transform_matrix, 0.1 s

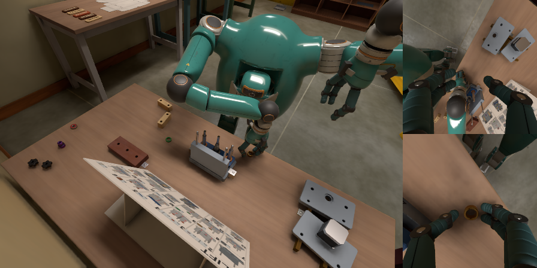R 313 66 17, 0 0 -100, -63 78 0, 40, tips 0 -29 145, 12 28 146, -12 27 146. L 320 224 333, -1 0 -100, 98 21 -1, 50, tips 0 34 146, 12 -33 147, -12 -33 146. Base. Camera 851 4 682, -63 -19 -75, -34 94 6
right matrix: -0.775 -0.632 0.001 0.313 -0.632 0.775 -0.001 0.066 0.000 -0.001 -1.000 0.017; gripper: 0.040; thumb: 0.000 -0.029 0.145; index: 0.012 0.028 0.146; middle: -0.012 0.027 0.146
left matrix: -0.214 0.977 -0.006 0.320 0.977 0.214 -0.003 0.224 -0.002 -0.007 -1.000 0.333; gripper: 0.050; thumb: 0.000 0.034 0.146; index: 0.012 -0.033 0.147; middle: -0.012 -0.033 0.146
base: 0.000 0.000 0.000

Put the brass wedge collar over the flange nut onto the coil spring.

right matrix: -0.776 -0.631 0.003 0.313 -0.631 0.776 -0.002 0.066 -0.001 -0.003 -1.000 0.016; gripper: 0.038; thumb: 0.000 -0.027 0.145; index: 0.012 0.026 0.147; middle: -0.012 0.026 0.146
left matrix: -0.214 0.977 -0.006 0.320 0.977 0.214 -0.003 0.224 -0.002 -0.006 -1.000 0.333; thumb: 0.000 0.033 0.145; middle: -0.012 -0.032 0.146
